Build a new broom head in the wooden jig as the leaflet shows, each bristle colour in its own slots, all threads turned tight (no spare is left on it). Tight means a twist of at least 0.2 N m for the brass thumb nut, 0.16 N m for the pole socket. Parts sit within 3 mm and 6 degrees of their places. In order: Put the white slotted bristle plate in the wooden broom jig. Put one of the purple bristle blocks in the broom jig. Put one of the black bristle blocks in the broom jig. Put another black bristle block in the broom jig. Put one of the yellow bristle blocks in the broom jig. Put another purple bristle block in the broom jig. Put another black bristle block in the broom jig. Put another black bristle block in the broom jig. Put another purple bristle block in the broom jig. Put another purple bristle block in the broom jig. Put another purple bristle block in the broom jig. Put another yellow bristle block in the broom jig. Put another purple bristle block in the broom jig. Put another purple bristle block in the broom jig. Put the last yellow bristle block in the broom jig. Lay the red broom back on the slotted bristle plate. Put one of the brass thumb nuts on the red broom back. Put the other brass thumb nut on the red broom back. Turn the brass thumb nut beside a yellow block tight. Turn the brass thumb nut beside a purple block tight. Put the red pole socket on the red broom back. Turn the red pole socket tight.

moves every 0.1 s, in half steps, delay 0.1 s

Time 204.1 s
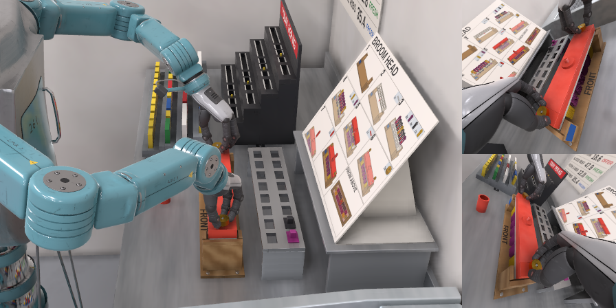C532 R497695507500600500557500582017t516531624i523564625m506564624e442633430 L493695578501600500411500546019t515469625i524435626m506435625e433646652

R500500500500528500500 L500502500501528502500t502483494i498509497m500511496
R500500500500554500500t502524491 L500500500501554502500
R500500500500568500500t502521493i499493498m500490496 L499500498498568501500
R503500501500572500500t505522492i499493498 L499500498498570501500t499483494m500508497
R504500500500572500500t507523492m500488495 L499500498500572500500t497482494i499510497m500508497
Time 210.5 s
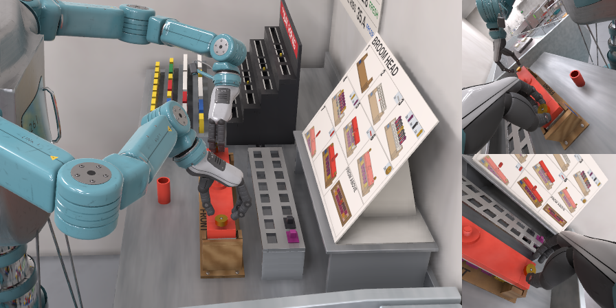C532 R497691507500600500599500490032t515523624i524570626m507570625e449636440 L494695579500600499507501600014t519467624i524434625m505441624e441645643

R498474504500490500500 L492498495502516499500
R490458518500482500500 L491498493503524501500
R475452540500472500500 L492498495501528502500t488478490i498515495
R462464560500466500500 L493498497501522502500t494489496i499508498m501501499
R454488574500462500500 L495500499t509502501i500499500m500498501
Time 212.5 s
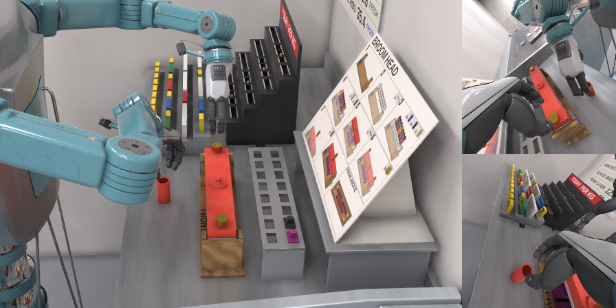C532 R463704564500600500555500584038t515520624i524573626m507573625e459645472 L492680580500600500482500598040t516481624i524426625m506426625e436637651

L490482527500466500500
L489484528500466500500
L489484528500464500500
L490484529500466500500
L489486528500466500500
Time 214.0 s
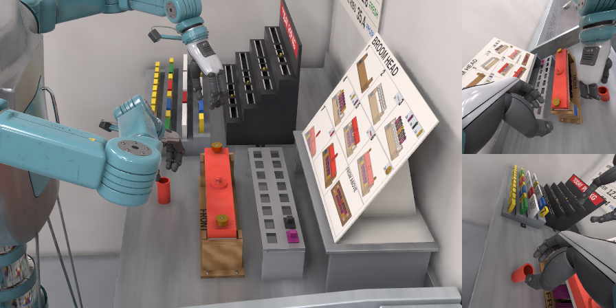C532 R463705564500600500555500584038t515520624i524573626m507573625e458646471 L487672592500600500434500575040t515481624i524426625m506426625e423632663

R495546496500498500500t500506500i500494500m500495500 L500500500
R499524498i500494500
R500510500t500505500i500494500m500495500
Rt500504500i500494500m500495500
R500502500t500499500i500499500m500495500
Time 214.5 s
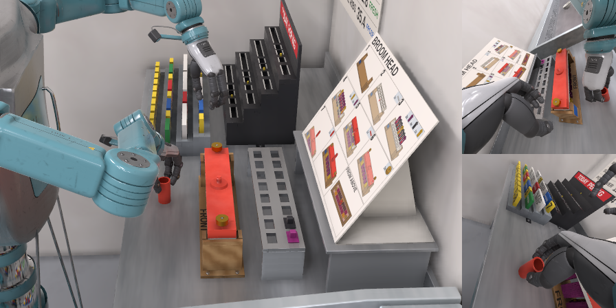C532 R462713564500600500554500584027t515525624i524567626m507568625e457651471 L487672592500600500434500575040t515481624i524426625m506426625e423632663

Rm500495500
Rt501507498i500495498m500498499
Rt501515497i499492498m499497498
R500500500t501513498i499493499m500499499
R500492500t501512498m500497499
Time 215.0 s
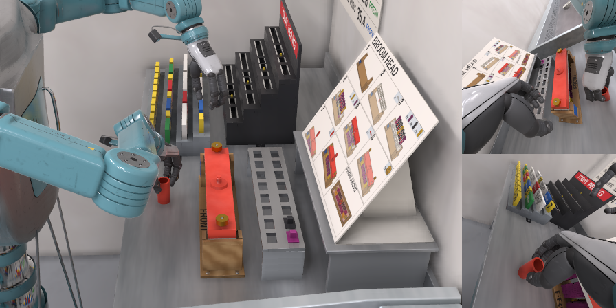C532 R462713564500600500554500584024t515526624i524565626m506565625e457651471 L487672592500600500434500575040t515481624i524426625m506426625e423632663

R500478500500498500500i499492498
R502456499500492500500t501511497m500495498e511464496
R507434496500484500500t501512497e514444489
R517418490500476500500e514428477
R529410483500470500500t501513497e510420471 Le500492500
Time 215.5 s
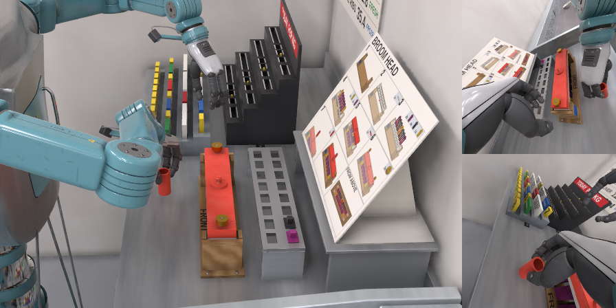C532 R463703563500600500547500588023t515526624i524565626m507565625e459640469 L488672592500600500434500575040t515481624i524426625m506426625e423632663

R549418468500468500500t502514496i498492497
R568432457500468500500t502516496i498491497m499495498
R580442450500468500500m499494498
R583448448500468500500i499490497
R582454446500468500500
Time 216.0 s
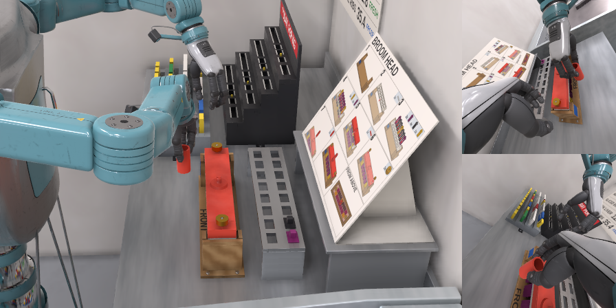C532 R477685554500600500523500597023t515527624i524565626m506565625e459627460 L487672592500600500434500575040t515481624i524426625m506426625e423631663

R577464449501470502500
R559492462500474500500
R538516477500480500500
R517518490
R505508497499496498500
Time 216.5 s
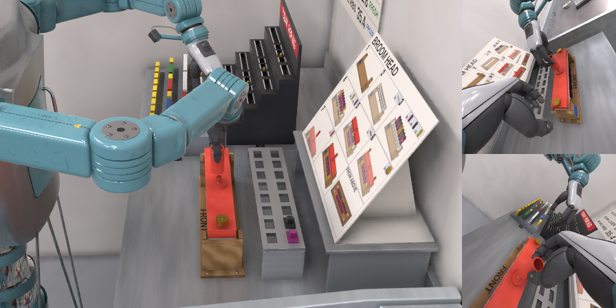C532 R495679543500600501499499600023t515527624i525565625m506565625e459630459 L488672592500600500434500575040t515481624i524426625m506426625e423631663

hold
hold
hold
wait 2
R499502498498500504500
R498502497496500505500
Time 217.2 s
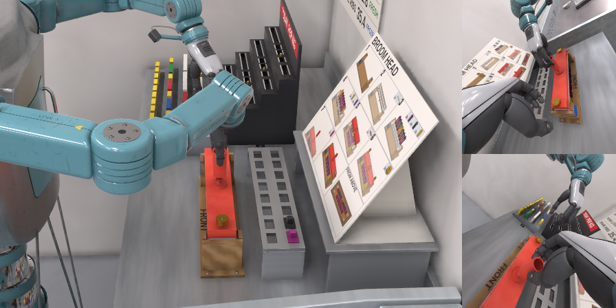C532 R495680543500600500497500600023t515527624i525565625m506565625e459631460 L487672592500600500434500575040t515481624i524426625m506426625e423631663

R499502498
R500504500
R500508500
R500510500
hold
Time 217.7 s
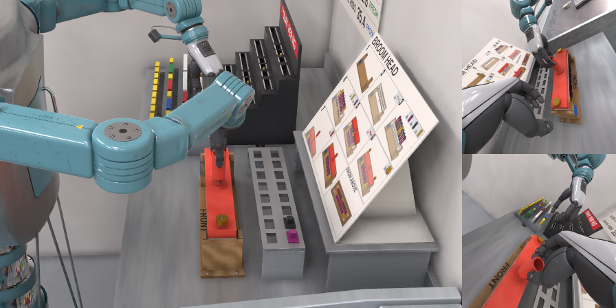C532 R495681542498600499497501600023t515527624i525565625m506565625e459631461 L487672592500600500434500575040t515481624i524426625m506426625e423631663

R500504500
hold
R500500500
R500500500
R500506500502502499500t502517495i497489497
R499510503502510496500
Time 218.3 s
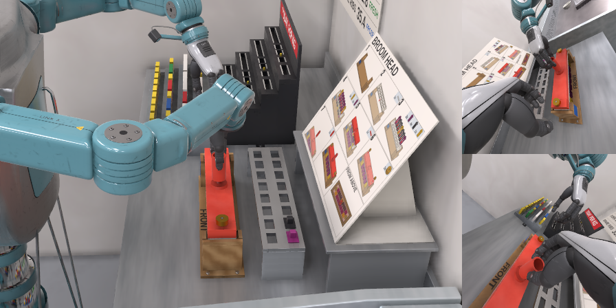C532 R495683542498600499497501600023t515527624i525565625m506565625e459632460 L487672592500600500434500575040t515481624i524426625m506426625e423631663

R501508502501536497500
R500502500499564498500
R500500500500578500500
R498500501502580499500
R498500501500582500500
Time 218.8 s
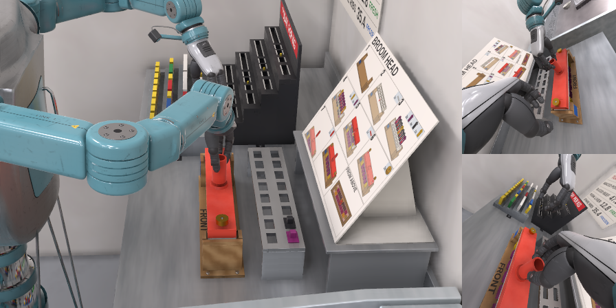C532 R495684543500600499542501591023t515527624i523565626m506565625e457626455 L487672592500600500434500575040t515481624i524426625m506426625e423631663

R500500500500586500500
R500500500500592500500
R500500500500598500500
R500500500500604500500
R500500500500606500500e516504586
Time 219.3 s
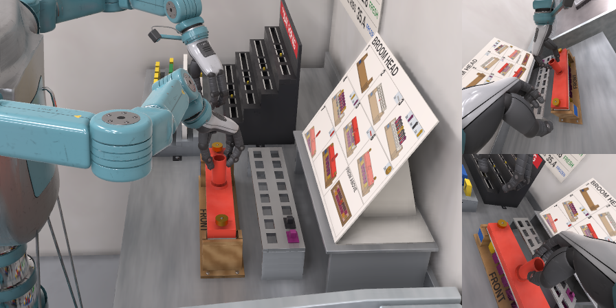C532 R495684543500600500592501540023t514527624i523565626m506565625e459626461 L487672592500600500434500575040t515481624i524426625m506426625e423631663

R500498500499606498500t502516496i499489497
R498498501499582498500t501508498i499495499m500497499
R498500501498542501500t501500500i500501500m500501500
R500500500499486503500t500499500
R500500500498430501500t501498500i500502500m500501500e496486439
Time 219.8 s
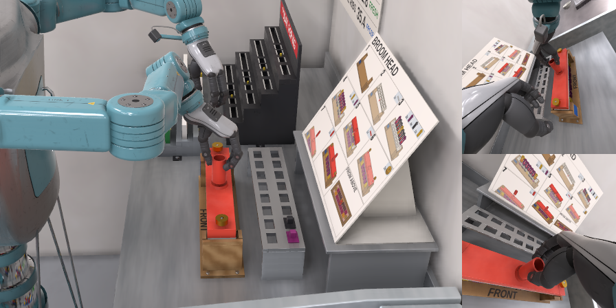C532 R495684543500600500594500466024t514526624i524566626m506566625e462628479 L488672592500600500434500575040t515481624i524426625m506426625e423631663

R499500498500398500500t500498500i500502500m500502500
R497500499501388502500t500497500i500503500m500503500
R500500500501392502500t500494500i500507500m500507500e482492422
R500500500500398500500t501496500i500505500m500505500e484482446
R500500500500406500500t501498500
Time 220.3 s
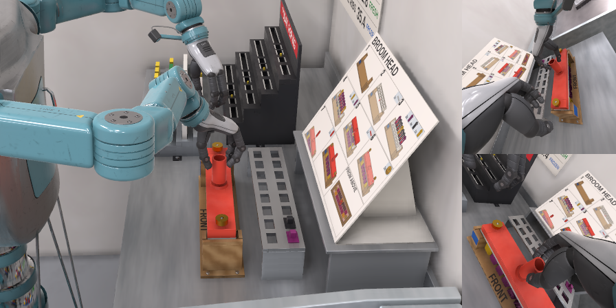C532 R495684543499600499589501546032t514522624i524570626m506570625e459626460 L487672592500600500434500575040t515481624i524426625m506426625e423631663

R502500499501414502500m501501500
R502500499501420502500i500500499
R502498499500420500500
R501500502500418500500e505552525
R501500502501414502500
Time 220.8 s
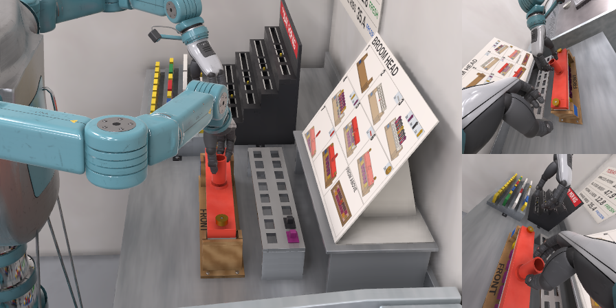C532 R495684542500600499522501597038t515520624i524573625m507573625e458630458 L487672592500600500434500575040t515481624i524426625m506426625e423631663

R500502500501404502500
R498500501502394499500
R497514502502420499500
R498534501500464500500
R501538497
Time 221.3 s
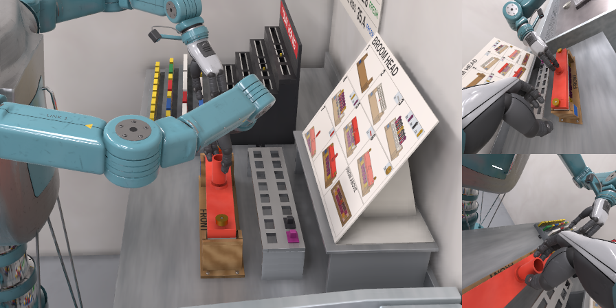C532 R495685543499600500451499587038t515520624i524573625m507573625e461636473 L488672592500600500434500575040t515481624i524426625m506426625e423631663

R501530497t500501500m500499500
R501518502499502498500t500505500i500496500m500495500
R501508502499504498500
R500500500500504500500t500505500m500495500
R499500498500506500500t500499500i500496500m500495500
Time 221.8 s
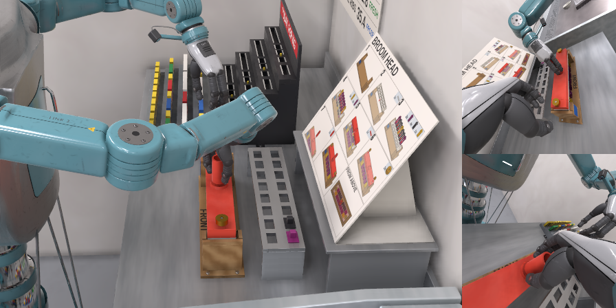C532 R495692543500600500449500586030t515524624i524570625m507569625e460639475 L487672592500600500434500575040t515481624i524426625m506426625e423631663

R500500500500536500500t500499500i500496500m500495500
R500500500499578498500m500495500e489496420
R501500497500596500500i500496500m500497500
R501500497502592499500i500496500m500499499e488474433
R500500500502586499500i500496500
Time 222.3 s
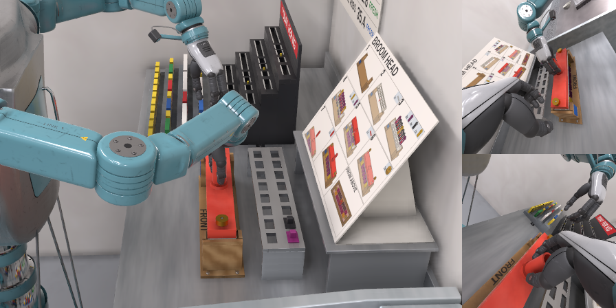C532 R495692543500600499501501600027t515523624i524565625m507565626e458637459 L487672592500600500434500575040t515481624i524426625m506426625e423631663

R500500500502582499500t500504500i499500500m500497499e493478469
R500500500500580500500t501511498i499498499m499494498
R500500500500582500500t501517496i499495498m499490497
R502500499500590500500t502516496i499493498m499489496
R502498499502596499500t501515496i499493498m499488496
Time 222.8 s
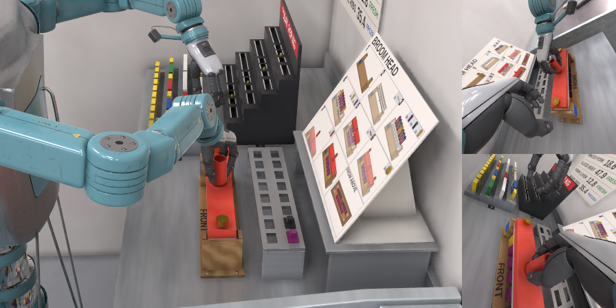C532 R495692543500600499569501572022t515527624i523563625m506565626e457634457 L488672592500600500434500575040t515481624i524426625m506426625e423631663

R500498500502602499500i499493498
R502498499500608500500e516514574
R502498499500612500500
R500498500499606498500t500511497i500495499m500491497
R497498499499568498500t500504499i500499500m500497499e503508563
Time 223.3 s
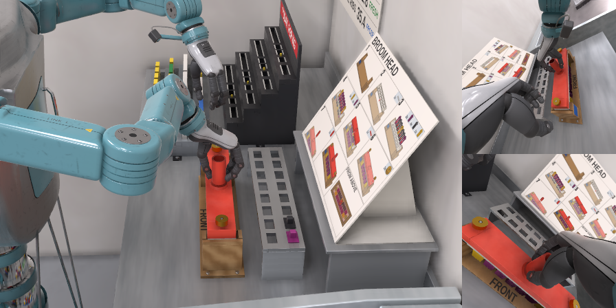C532 R495692543499600500600501495021t516527624i523562625m506564626e460638471 L488672592500600500434500575040t515481624i524426625m506426625e423631663

R497498499500522500500t500499500i500501500m500501500
R497498499498462501500i499502500m500501500
R498500501499414503500t500498500i500502500m500502500
R499500498501390502500t500498500i500502500e490480406
R499500498501386502500t499496500i500504500m500504500
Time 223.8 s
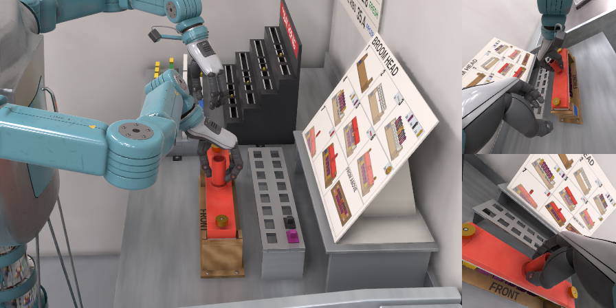C532 R495692543500600499600500505026t516525624i523565625m506567626e460637466 L487672592500600500434500575040t515481624i524426625m506426625e423631663

R500500500501390502500t499496499m500504499
R498502501501396502500t500498500i500503500e488472453
R500500500503406501500t500501500i500502500
R502496499503416501500t500501501i500502500
R504498500503422501500
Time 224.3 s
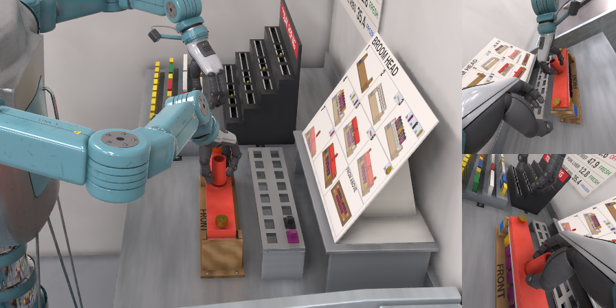C532 R494692543499600499561502579033t516521624i523569625m506571625e457632456 L487672592501600500434500575040t515481624i524426625m506426625e423631663

R504498500502422499500
R501500502500418500500
R499500503500412500500
R498500501500402500500
R498500501502402499500
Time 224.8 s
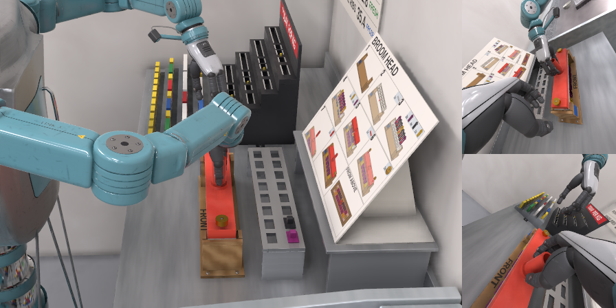C532 R495692543500600499492501600034t516522625i523571625m506571625e459637462 L487672592500600500434500575040t515481624i524426625m506426625e423631663

R498500501503436501500
hold
hold
hold
R501500502
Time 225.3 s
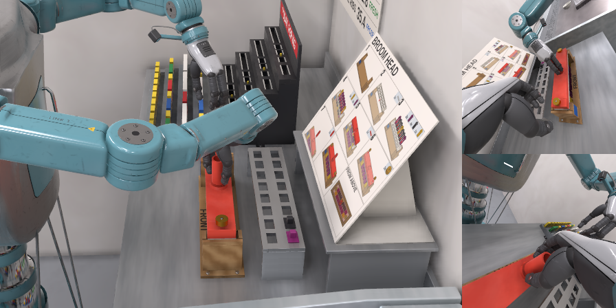C532 R495692543499600501448499585034t516522625i523571625m506571625e460639475 L487672592500600500434500575040t515481624i524426625m506426625e423631663

Rt499502499m500499500
Rt499507500i500496500m500495500
R502500499499504498500t499503500
R503500501499506498500t500501500i500496500m500495500
R501500502500506500500t500499499i500495500m500495500
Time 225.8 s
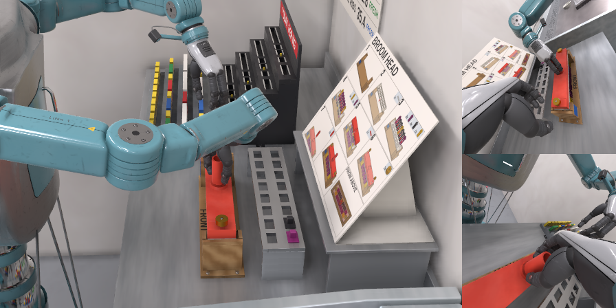C532 R495692543500600500449500586028t515524625i523568625m506568625e460639475 L488672592500600500434500575040t515481624i524426625m506426625e423631663

R501500502500532500500m500495500
R500502500500572500500i500495500m500495500e490494425
R499500498500594500500i500501500m500495500
R499500498500592500500m500495500
R500500500502584499500t500505499i500497499m500497498
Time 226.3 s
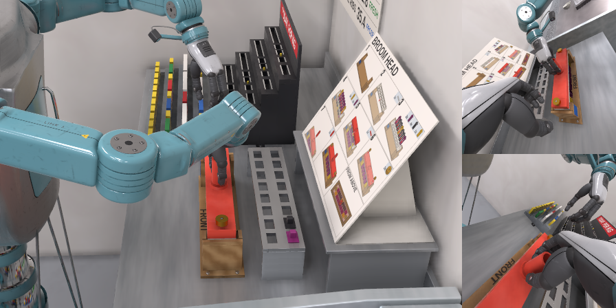C532 R495692543500600499491501600025t515523624i524564626m506562626e459638463 L487672592500600500434500575040t515481624i524426625m506426625e423631663

R500500500502580499500t501512498i499493498m500495497
R499500498500580500500t502518496i499490498m500493496
R497500499500580500500t503518496i499492498m500491496e500494496
R498500501500586500500
R498500501502594499500m499490496
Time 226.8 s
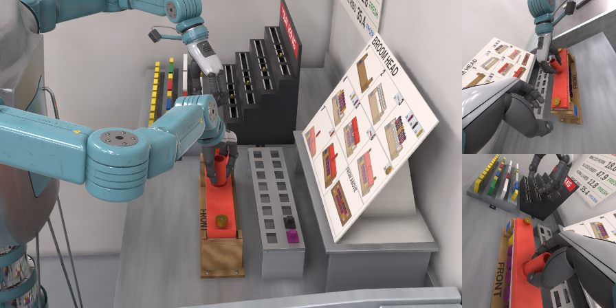C532 R495692542500600499566501575022t514525624i524562625m507562626e458633456 L488672592500600500434500575040t515481624i524426625m506426625e423631663

R499500503502602499500
R498500504500608500500t504516496e516516574
R498500504500610500500
R498500504499608498500t504514497i499493498m500492497
R497498502497578499500t501506499i500497499m500497499
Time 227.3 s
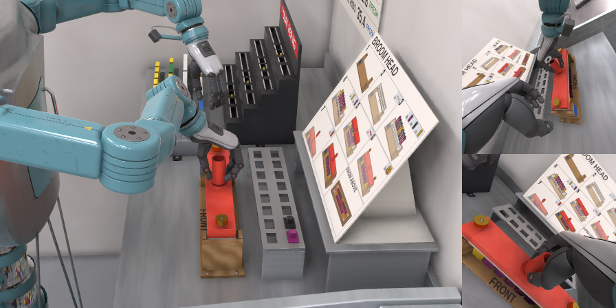C532 R495692543499600500600501500022t514525624i524562625m506562626e460637469 L488672592500600500434500575040t515481624i524426625m506426625e423631663

Rt499500500i500501500m500501500
R499500503498474501500t500499500i500501500m500501500e500488481
R499500503500422500500t501498500i500502500m500501500
R498500501500394500500t501497500i500502500m500502500
R497500499499388503500t500495500i500505500m500505499e486482415
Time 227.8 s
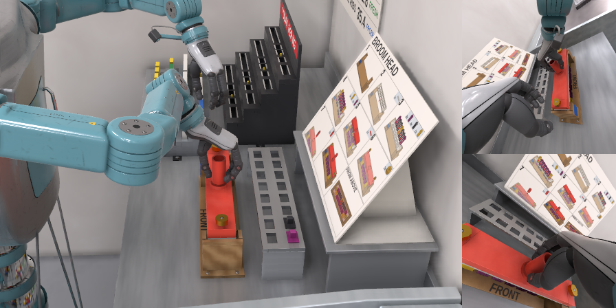C532 R495692543500600500600500492026t514523624i524565626m506564626e461637472 L487672592500600500434500575040t515481624i524426625m506426625e423631663

R498500501499392503500t501497500i499507500m500508499
R500500500501400502500t501500500m501508498e489474451
R502500499501408502500t501502500i500503500m501504500
R503498501503416501500m501500500
R503500501503422501500
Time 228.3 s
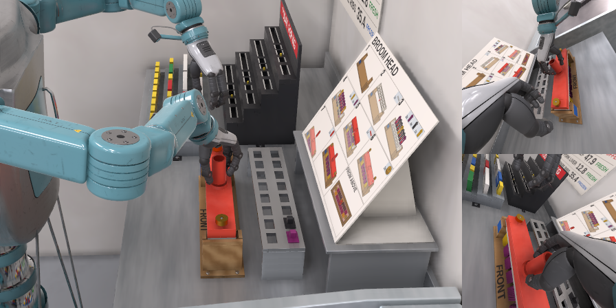C532 R495692543499600499559502581036t515521624i524572626m507573625e457631456 L487672592500600500434500575040t515481624i524426625m506426625e423631663

R502500499500422500500i500499500m500499500
R501500502500418500500
R499500503500414500500e504552546
R500500500500406500500
R499502498500398500500t501501500i500498500m500499500
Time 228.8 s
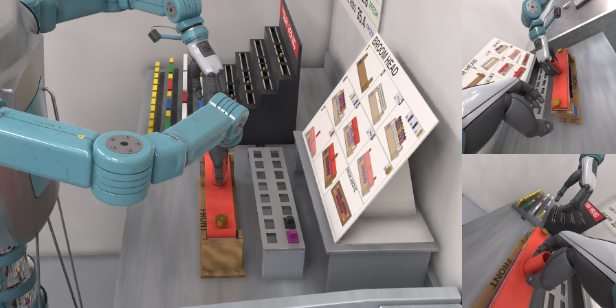C532 R495692543500600499489501599034t515522624i524571626m507572625e459640465 L488672592500600500434500575040t515481624i524426625m506426625e423631663

R498500501502426499500t501504500i500494500m500495500
R499498503500470500500
R499498498497498499500t500504500i500494500m500495500
R500500500499508498500t500498500i500494500m500495500
R502502499499540498500t500498500i500499499m500495500e496498454
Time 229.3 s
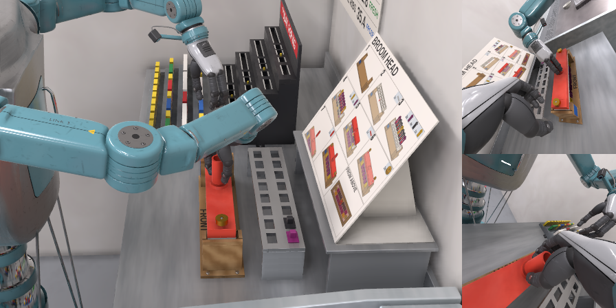C532 R495692543500600500451500587026t515524624i524565626m507566625e460641474 L487672592500600500434500575040t515481624i524426625m506426625e423631663

R502502499500580500500i500499499m500495500
R501500497500596500500t500502500i499497499m500499500
R501500497500592500500t501509498i499494499m499497498e488474433
R502500499502588499500t501515497i499491498m499493497
R500500500502584499500t502517496i499490497m499491496e493482469
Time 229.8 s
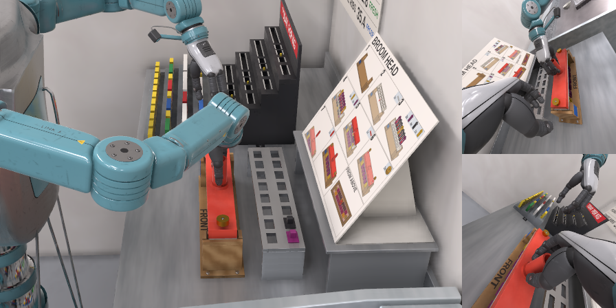C532 R495692543500600499510501599025t515523624i524563625m507564626e458638459 L487672592500600500434500575040t515481624i524426625m506426625e423631663

R497500499502582499500
R497500499500586500500t503516496
R500500500500594500500i498490497
R500500500500600500500
R500500500502606499500
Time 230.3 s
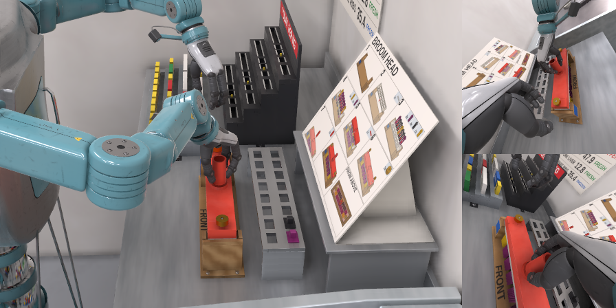C532 R495692543499600499578501563022t514525624i525562625m506563625e457636457 L488672592500600500434500575040t515481624i524426625m506426625e423631663

R498500501499610498500e514516582
R498500501499612498500
R498500501499596498500t502510498i499494498m500495498
R497498502498556501500t501502500i500499500m500499500
R498498501498504501500t500499500i500501500m500501500
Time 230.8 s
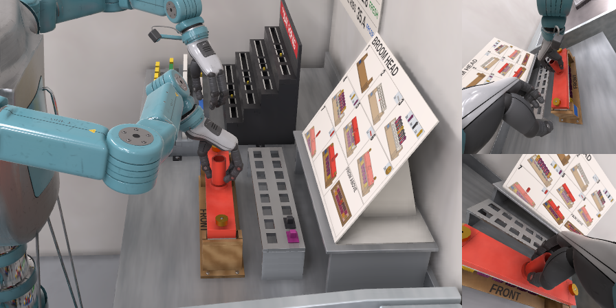C532 R495692543500600501596500474022t514525624i525562625m506563625e460641476 L488672592500600500434500575040t515481624i524426625m506426625e423631663

R498500501498446501500t500498500i500501500m500501500e501484455
R497500499498406501500t500498500i500502500m500502500
R497500499499390503500t500498500i500502500m500503500e489478408
R498500501501388502500t500497500i500504500m500504500
R500500500501394502500t500499500i500505500m500504500
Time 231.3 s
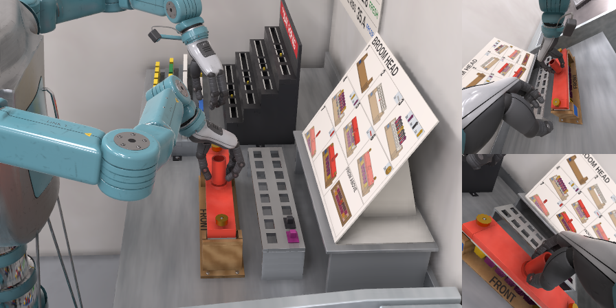C532 R495692543500600499597501522028t514523624i525565626m506567626e459638465 L488672592500600500434500575040t515481624i524426625m506426625e423631663

R501502497501402502500t501500500i499505500e491472458
R502500499501410502500m500502500
R503498501503416501500
R503500501503418501500
R502500499500418500500
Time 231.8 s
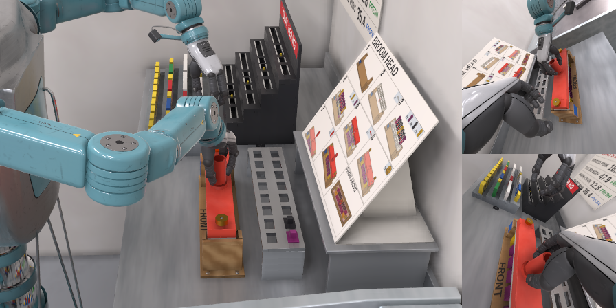C532 R495692543500600499538501592034t514522624i524571626m506571626e457635456 L487672592500600500434500575040t515481624i524426625m506426625e423631663

R500500500500416500500e506540541
R498500501500410500500
R498502501500398500500
R499500503500414500500
R499498503500454500500
